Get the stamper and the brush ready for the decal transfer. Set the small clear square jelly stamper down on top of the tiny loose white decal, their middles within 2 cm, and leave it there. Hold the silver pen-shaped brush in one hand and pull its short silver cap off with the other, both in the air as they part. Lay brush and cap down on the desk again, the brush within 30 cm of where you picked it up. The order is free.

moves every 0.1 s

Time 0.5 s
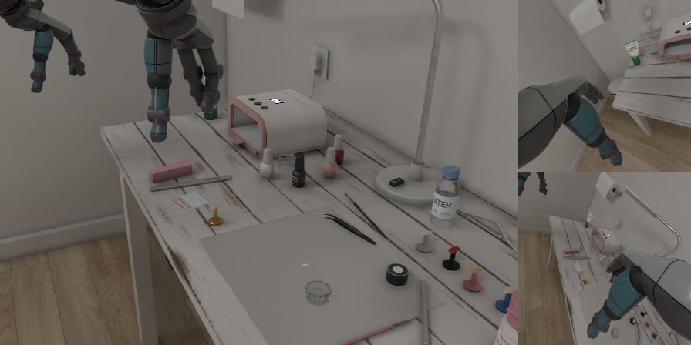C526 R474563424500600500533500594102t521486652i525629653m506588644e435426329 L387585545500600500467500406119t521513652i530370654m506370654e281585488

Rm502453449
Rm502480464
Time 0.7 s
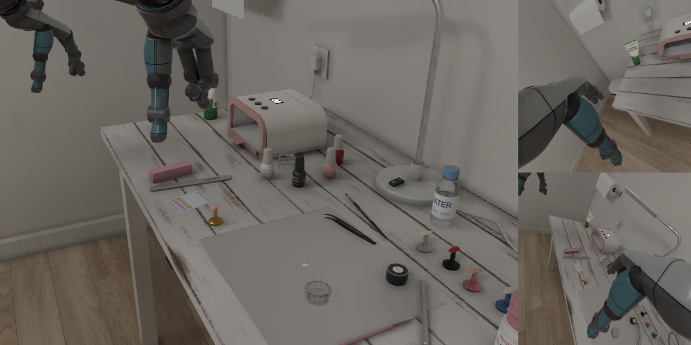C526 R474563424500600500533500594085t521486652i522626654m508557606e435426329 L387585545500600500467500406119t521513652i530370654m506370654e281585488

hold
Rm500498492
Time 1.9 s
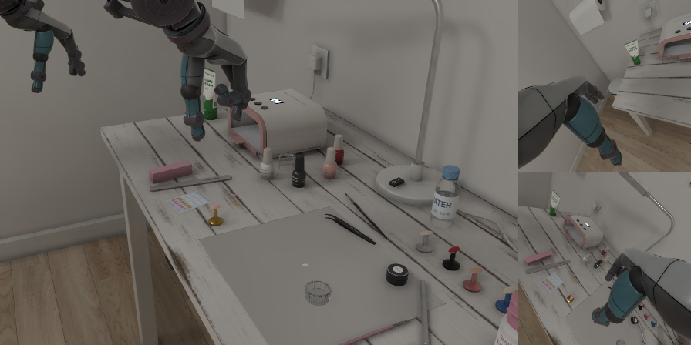C526 R486576451504600498564499577045t522511652i522599647m508554593e438426373 L387585545500600501467500406119t521513652i530370654m506370654e281585488

R518520542501516496500t501510486i501496492e512523545
R518522545501517496500t502509486i501498495e514527543
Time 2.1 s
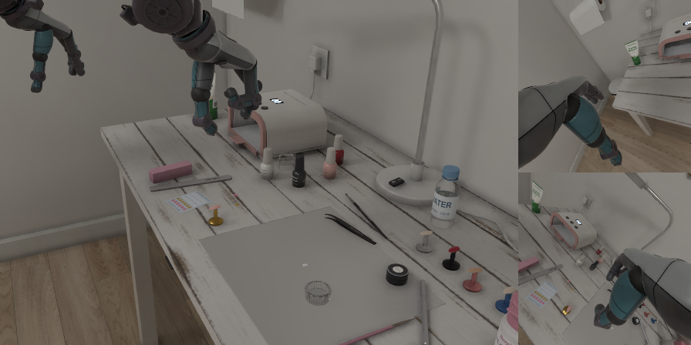C526 R490581460506600497573497568036t523519643i523596641m508554593e440430384 L387585545500600501467501406119t521513652i530370654m506370654e281585488

R518523546500517496500t500506499i501495496m500500499e514531541
R518523546500518497500t499499501i500500499m500501500e514534539
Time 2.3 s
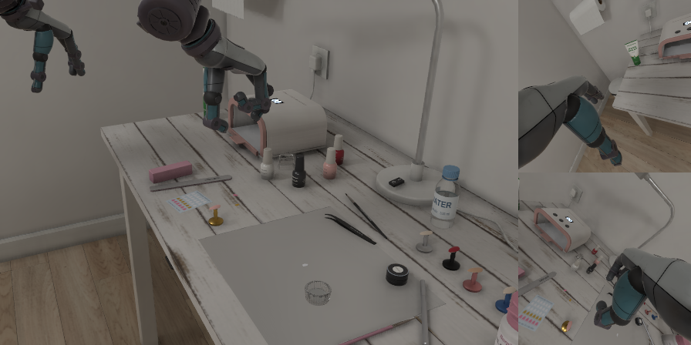C526 R494586469508600495581496558031t523522642i524592638m508554593e443436393 L387585545500600501467500406119t521513652i530370654m506370654e281585488

R518522546500518497500t500500497i500501500e515537536
R519521546501517496500t501505494i500497500m500500498e520543529
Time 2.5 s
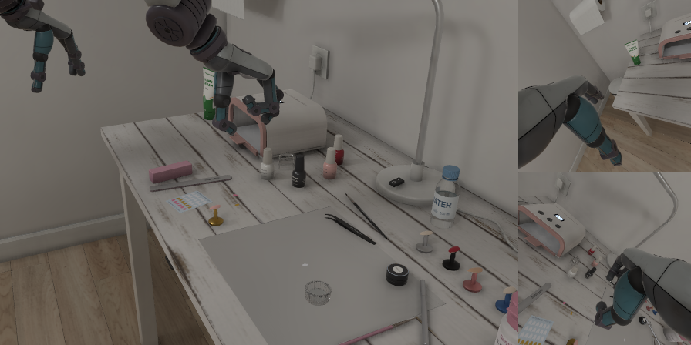C526 R498590479509599494588495547033t523522639i524594639m508555593e445444402 L387585545500600501467501406119t521513652i530370654m506370654e281585488

R519522546501517496500t501510495i501491498m500499496e525550523
R519522545500517496500t501509498e525555521
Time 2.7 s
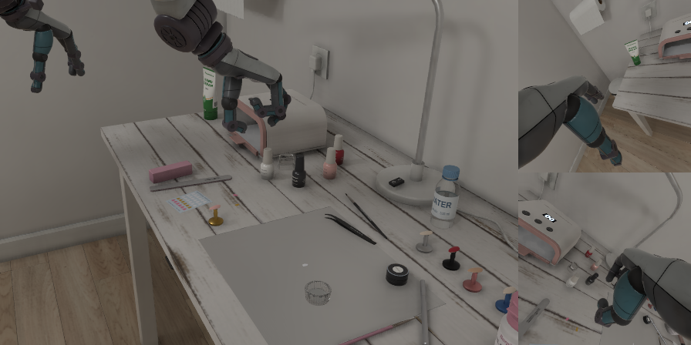C526 R502595488511599493593493536023t523528637i525588638m508554590e450454407 L387585545500600501467501406119t521513652i530370654m506370654e281585488

R519522546500518496500t500496500i499504500m500500502e520558524
R519522545501518496500t501497497i500503497e515561527
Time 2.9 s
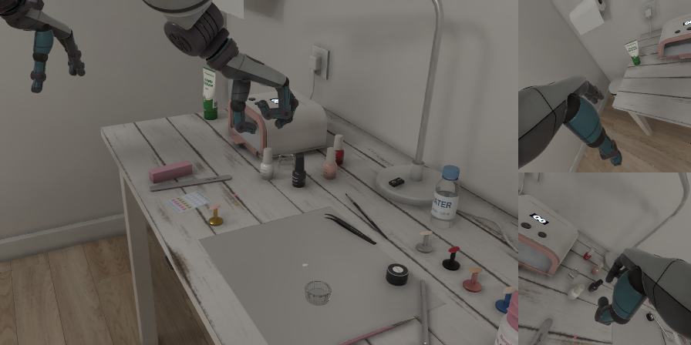C526 R506600498512599490597491523025t524527637i524590638m508554591e455466412 L387585545500600501467501406119t521513652i530370654m506370654e281585488

R517521543501518496500t500494498i499506498e510563528
R516521538501516497500t500497500i500503500e504560528
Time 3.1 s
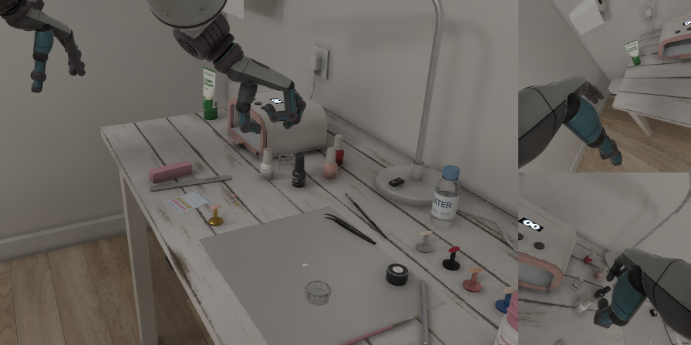C526 R510604506512599489599489511028t524525634i524592636m508554593e457479418 L387585545500600501467501406119t521513652i530370654m506370654e281585488

R514523532501512497500e501557524
R512522526501508498500t500498501e499549520
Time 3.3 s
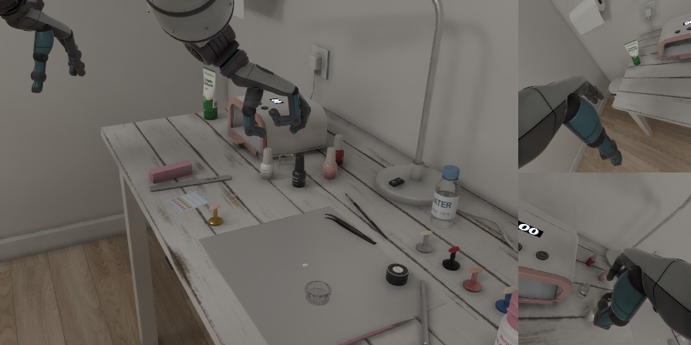C526 R513609513513598487599487503031t524523636i524594637m508554593e457491424 L387585545500600501467500406119t521513652i530370654m506370654e281585488

R508518516501506498500e497535514 Le500500500
R504511509e498520507
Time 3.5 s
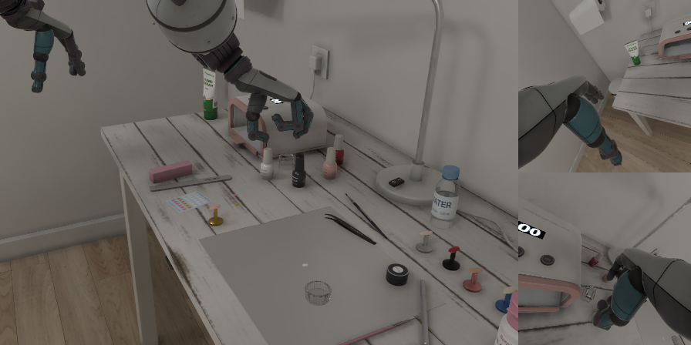C526 R514613515513598487599487499031t524522636i524594637m508554593e456499427 L387585545500600500467500406119t521513652i530370654m506370654e281585488

R501505503
R501500501501500499500
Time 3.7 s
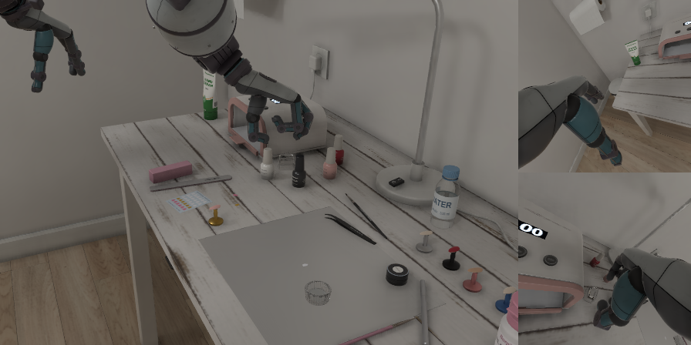C526 R514613516514598488599486499032t524522636i524594637m508554593e456501428 L387585545500600501467500406119t521513652i530370654m506370654e281585488

hold
hold
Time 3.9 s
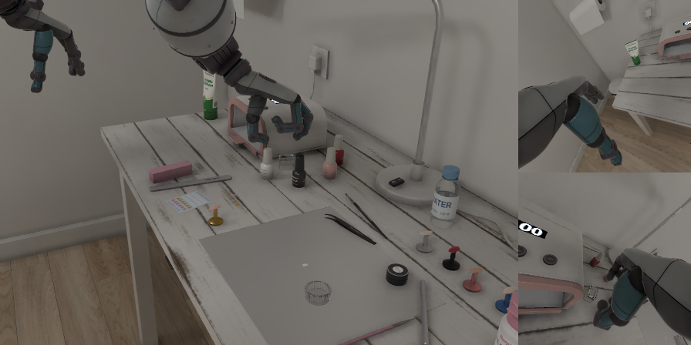C526 R514613516514598488599486498032t524522636i524594637m508554593e456502428 L387585545500600500467500406119t521513652i530370654m506370654e281585488

hold
hold
R501499500
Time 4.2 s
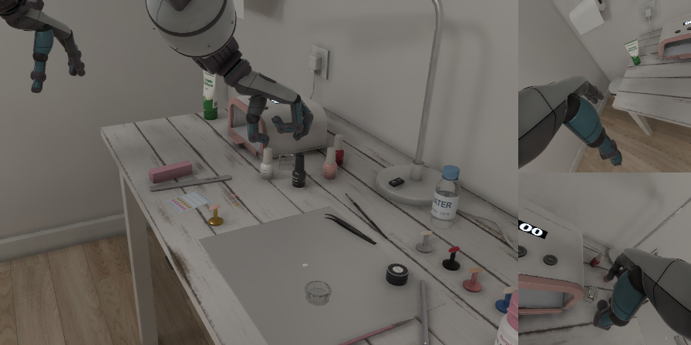C526 R514613516514598488599486498032t524522636i524594637m508554593e456502428 L387585545500600500467500406119t521513652i530370654m506370654e281585488

hold
R501500500
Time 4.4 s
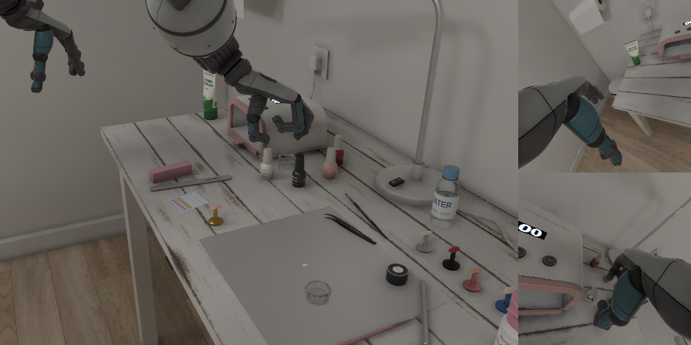C526 R515613516514598488599486498032t524522636i524594637m508554593e456502428 L387585545500600500467500406119t521513652i530370654m506370654e281585488

hold
hold
R501505501
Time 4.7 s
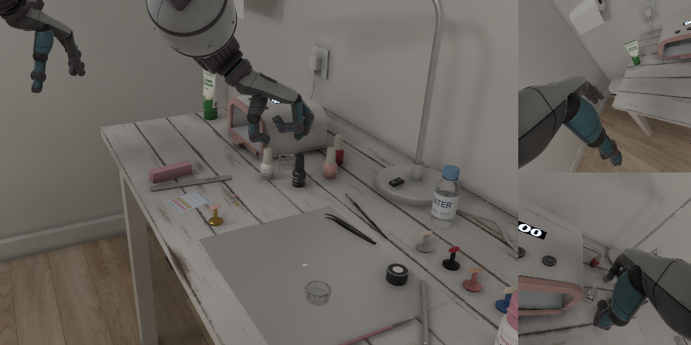C526 R515613516514598488599486498032t524522636i524594637m508554593e456502428 L387585545500600500467500406119t521513652i530370654m506370654e281585488

R502511502e501514502
R503519504e502524501
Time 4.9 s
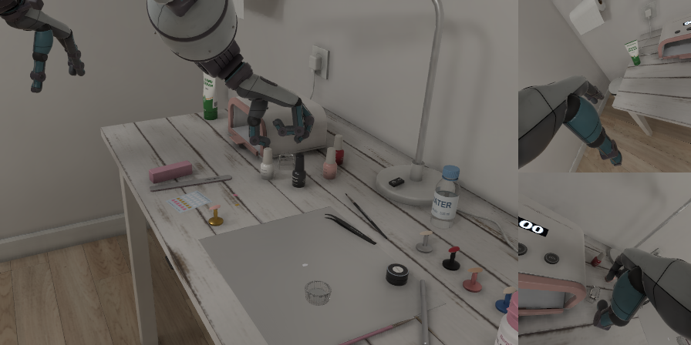C526 R515616517514598488599486498032t524522636i524594637m508554593e456504428 L387585545500600500467500406119t521513652i530370654m506370654e281585488

R505524504
R505526502
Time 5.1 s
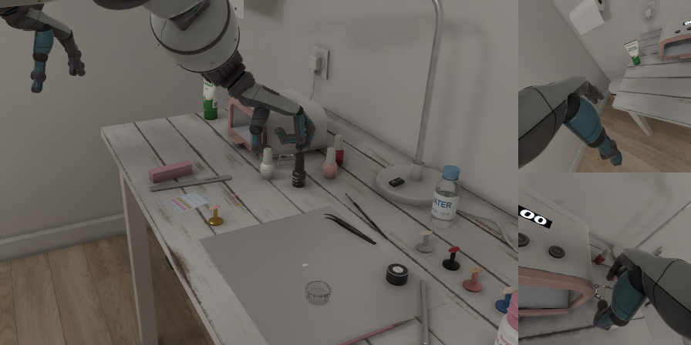C526 R516622517514598487599486498032t524522636i524594637m508554593e456510429 L387585545500600500467500406119t521513652i530370654m506370654e281585488

R504522500
R502518498
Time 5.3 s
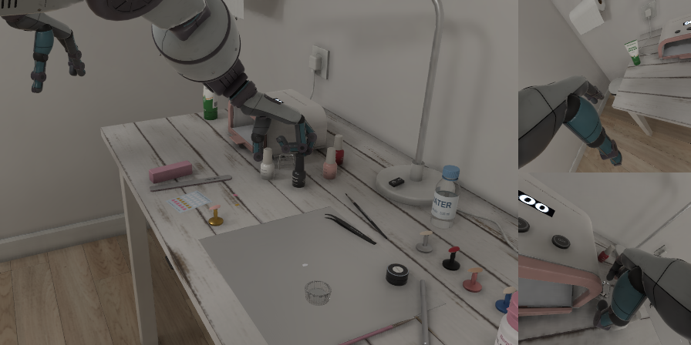C526 R517626517514598488599486498032t524522636i524594637m508554593e455513430 L387585545500600500467500406119t521513652i530370654m506370654e281585488

R501513498
R501507499
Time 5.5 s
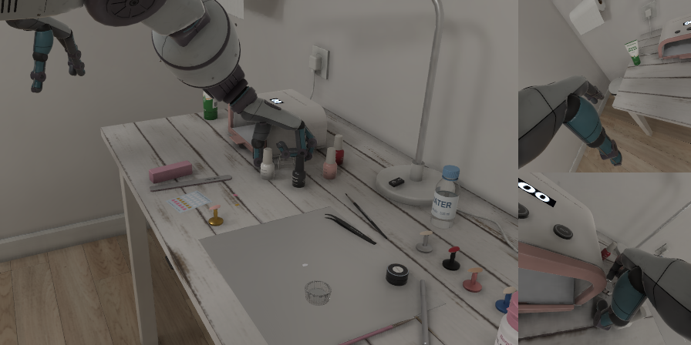C526 R517629517514598488599486498032t524522636i524594637m508554593e455515431 L387585545500600500467500406119t521513652i530370654m506370654e281585488

R501502500
hold
hold
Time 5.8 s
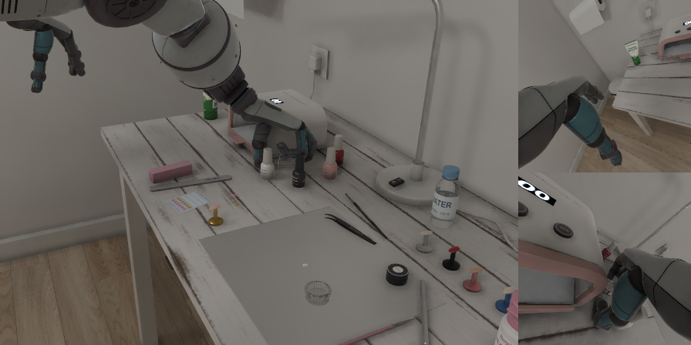C526 R517629517514598488599486498032t524522636i524594637m508554593e455516431 L387585545500600500467500406119t521513652i530370654m506370654e281585488

hold
Rt500502498i500498498
Rt500505498i500495498
Rt500505498
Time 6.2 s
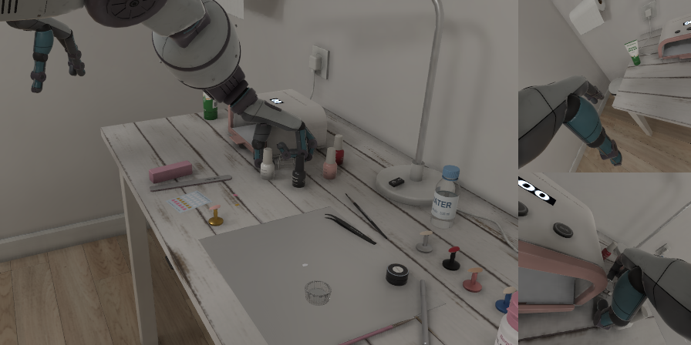C526 R517629517514598488599486498028t524524634i524592636m508554593e455516431 L387585545500600500467500406119t521513652i530370654m506370654e281585488

Ri500497499
Ri500495499
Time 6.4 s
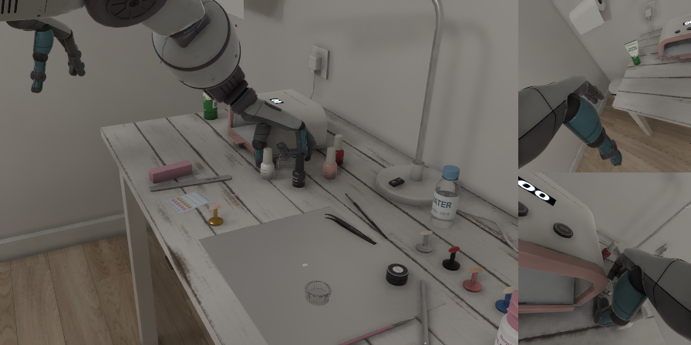C526 R517629517514598488599486498024t524527634i525589635m508554593e455516431 L387585545500600500467500406119t521513652i530370654m506370654e281585488

Ri501495500
Rt500504500i500495500
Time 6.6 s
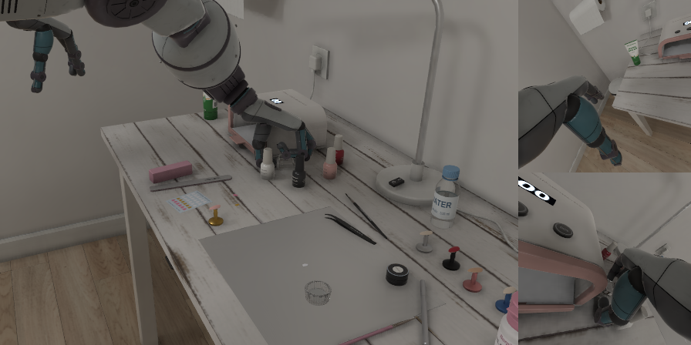C526 R517629517514598488599486498022t524528633i525586635m508554593e455516431 L387585545500600500467500406119t521513652i530370654m506370654e281585488

Ri500495500
Rt500504500i500495500
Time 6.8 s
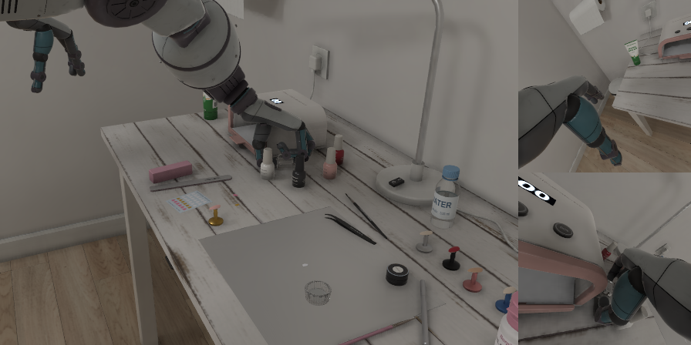C526 R517629517514598488599486498019t524530634i525583635m508554593e455516431 L387585545500600500467500406119t521513652i530370654m506370654e281585488

Rt500500499i500499499
Rt501502498i501497498m500500498
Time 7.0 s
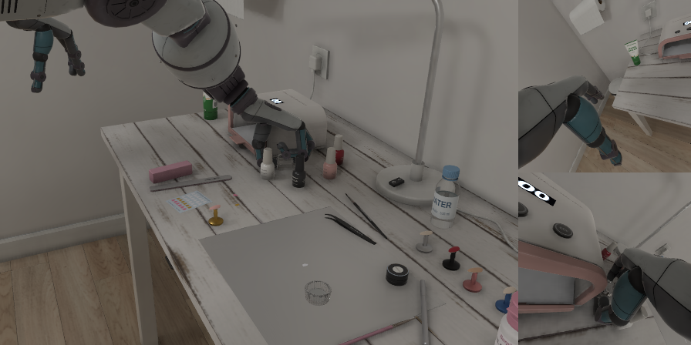C526 R517629517514598488599486498019t524529633i526583635m508554593e455516431 L387585545500600500467500406119t521513652i530370654m506370654e281585488

Rt501504498i501496498m500499496
hold
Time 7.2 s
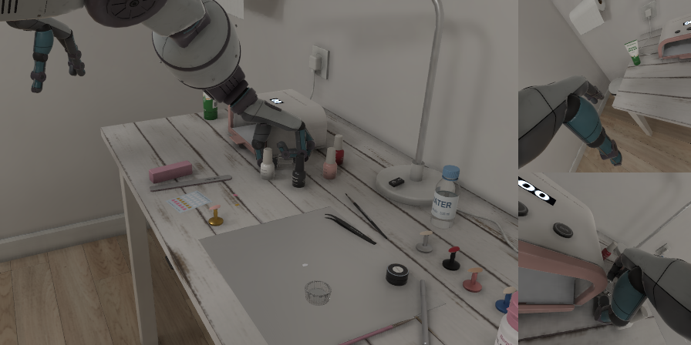C526 R517629517514598488599486498017t525531633i526583635m508554590e455516431 L387585545500600500467500406119t521513652i530370654m506370654e281585488

Rt500505499i501494499m500500496
Rm500500496
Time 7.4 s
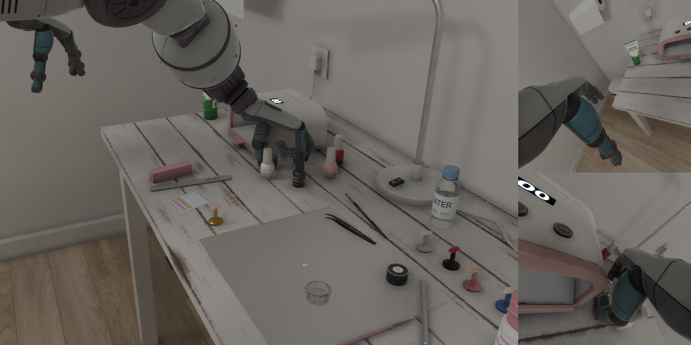C526 R517629517514598488599486498017t525531633i526583635m508554588e455516431 L387585545500600500467500406119t521513652i530370654m506370654e281585488

Rm500500496
Ri501494498m500500496
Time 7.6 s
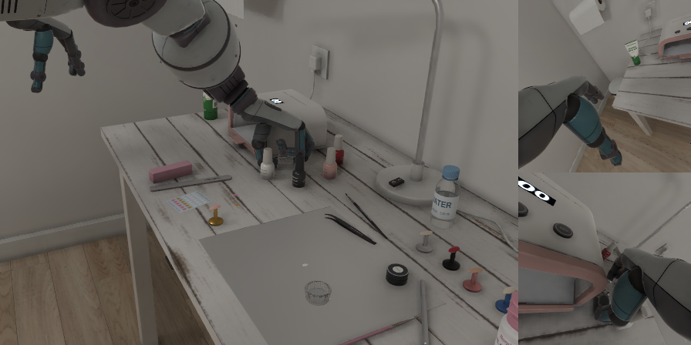C526 R517629517514598488599486498017t525531633i526583635m508554585e455516431 L387585545500600500467500406119t521513652i530370654m506370654e281585488

hold
Rm500500496
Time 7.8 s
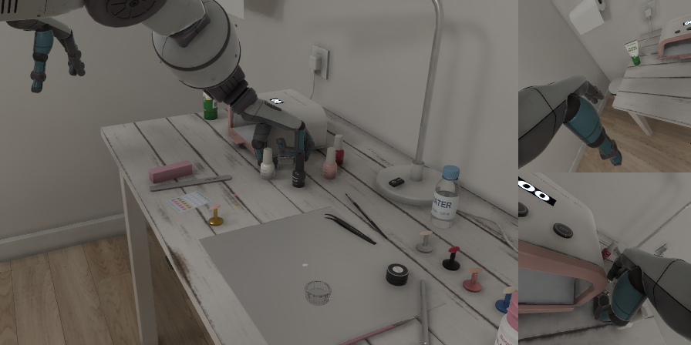C526 R517629517514598488599486498017t525531633i526583635m508554583e455516431 L387585545500600500467500406119t521513652i530370654m506370654e281585488

hold
R499501500m500501497
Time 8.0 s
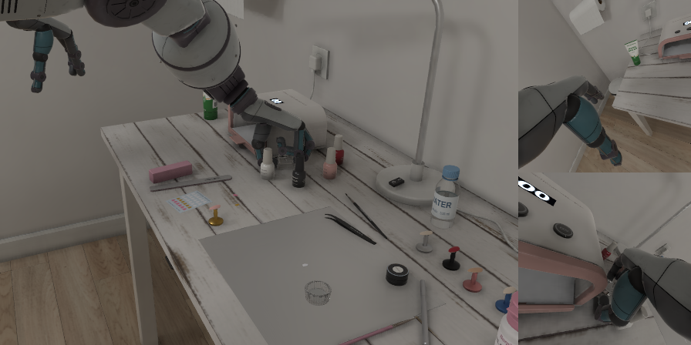C526 R517629517514598488599486498017t525531633i526583635m508554581e455516431 L387585545500600500467500406119t521513652i530370654m506370654e281585488

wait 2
Rm500501499
hold
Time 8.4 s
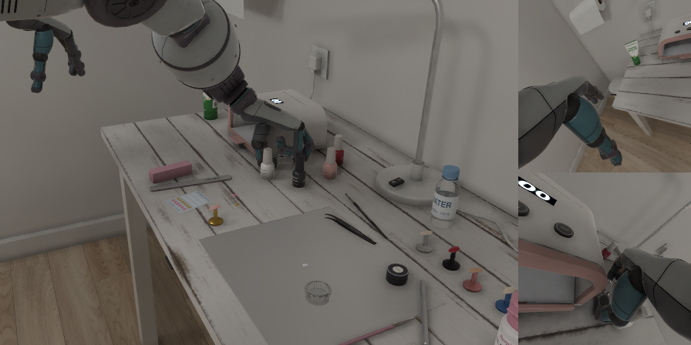C526 R517629517514598488599486498018t525532633i526583635m508555579e455516431 L387585545500600500467500406119t521513652i530370654m506370654e281585488

R500497501
R499491501
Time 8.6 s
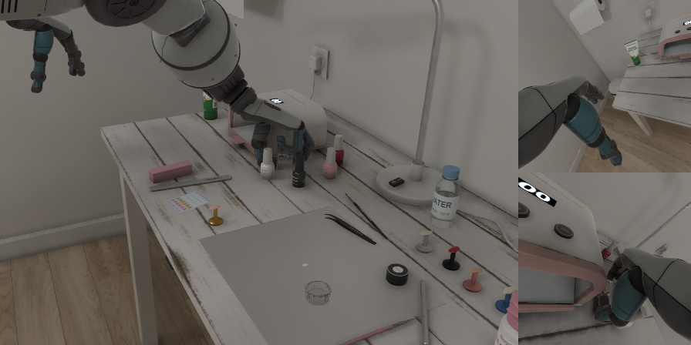C526 R517628517514598488599486499018t525531634i526583635m508556579e455515431 L387585545500600500467500406119t521513652i530370654m506370654e281585488

R498480501
R497468501
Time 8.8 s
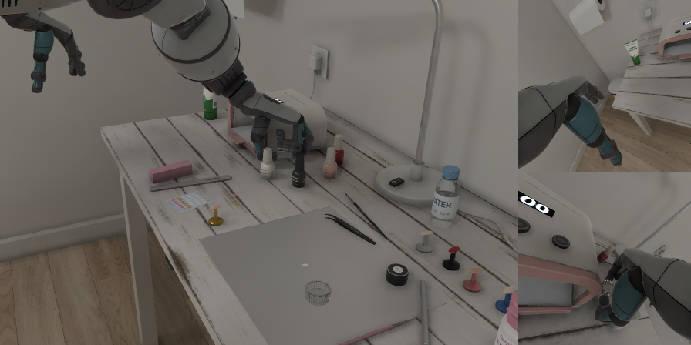C526 R517623517514598488599486499018t525531634i526583635m508556579e456513430 L387585545500600500467500406119t521513652i530370654m506370654e281585488

R497460494
R499456484499499500500
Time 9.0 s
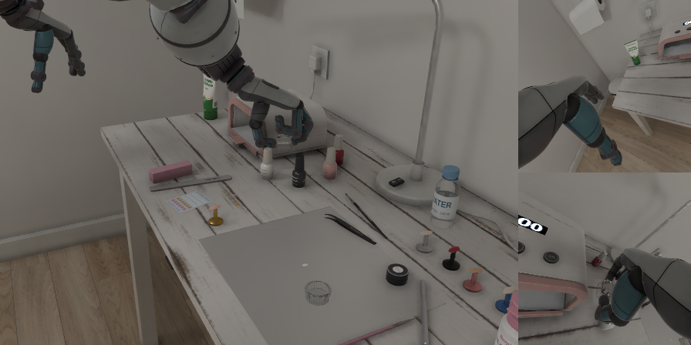C526 R516614516514598488599485499018t525531634i526583635m508556579e457507427 L387585545500600500467500406119t521513652i530370654m506370654e281585488

R502464469499498501500
R504479455500498501500
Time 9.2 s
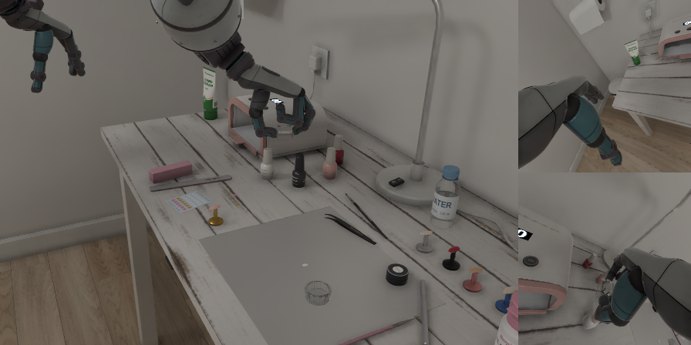C526 R516607508514598488599486501018t525531634i526583635m508556579e461499420 L387585545500600500467500406119t521513652i530370654m506370654e281585488

R505493446500498501500
R505499444499497501500
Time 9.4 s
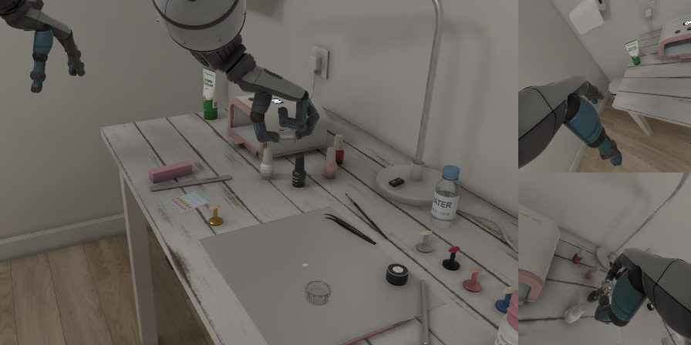C526 R517606497515598489599486502018t525531634i526583635m508556579e466495409 L387585545500600500467500406119t521513652i530370654m506370654e281585488

R505501444499497500500
R505502443499497500500
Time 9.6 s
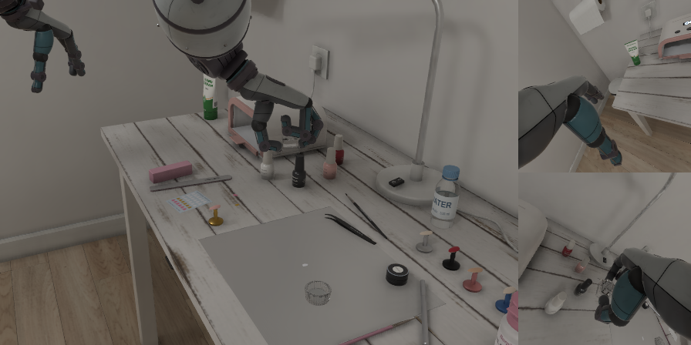C526 R518606485515598489599485505018t525531634i526583635m508556579e471492397 L387585545500600500467500406119t521513652i530370654m506370654e281585488

R505502443499498501500
R505501443499498501500
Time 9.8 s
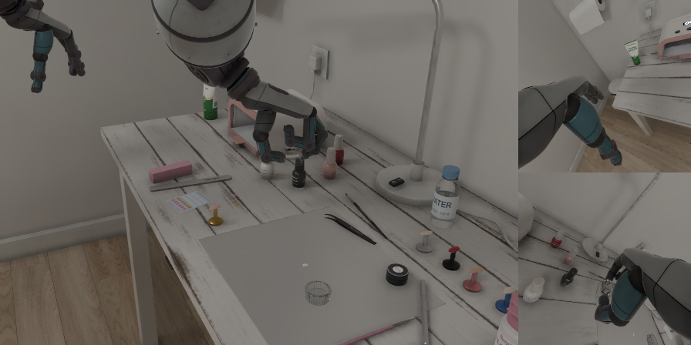C526 R518606473515598489599485507018t525531634i526583635m508556579e474492385 L387585545500600500467500406119t521513652i530370654m506370654e281585488

R505501444500498501500
R505501444500498500500
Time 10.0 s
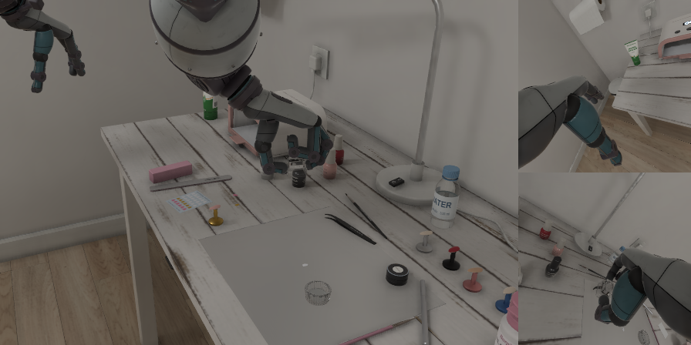C526 R519607461515598490599486509018t525531634i526583635m508556579e477493372 L387585545500600500467500406119t521513652i530370654m506370654e281585488

R504502445499498500500
R504502447499497500500e504530428
